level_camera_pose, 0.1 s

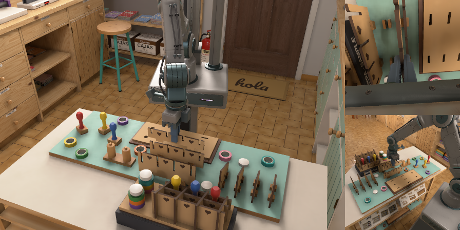R 10 654 860, 0 100 0, 37 1 93, 4. Base. Camera 1592, 0 55 83, 100 0 0
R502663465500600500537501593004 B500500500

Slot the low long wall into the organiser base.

R508663478500600500537500593000
